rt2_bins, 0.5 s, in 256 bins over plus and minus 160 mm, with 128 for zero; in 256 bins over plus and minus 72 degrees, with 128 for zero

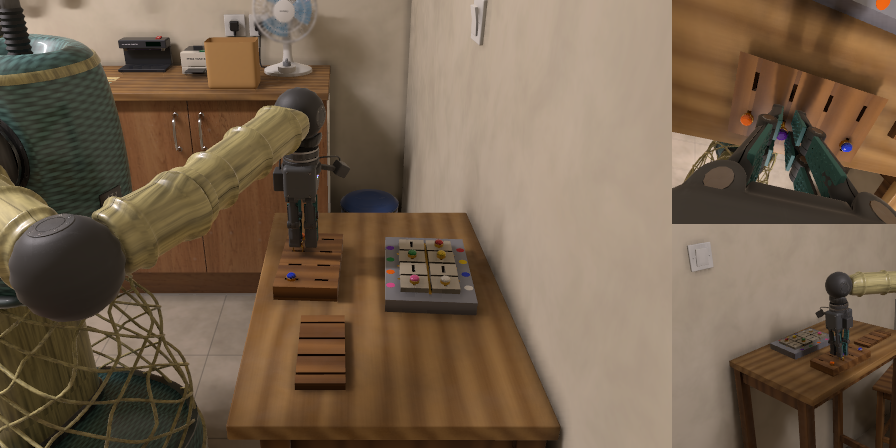R 608 30 61, 0 0 -100, 29 -96 0, 14. Camera 1008 -863 571, -31 84 -45, 94 35 0

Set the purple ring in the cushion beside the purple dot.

0 155 139 157 128 128 105 236
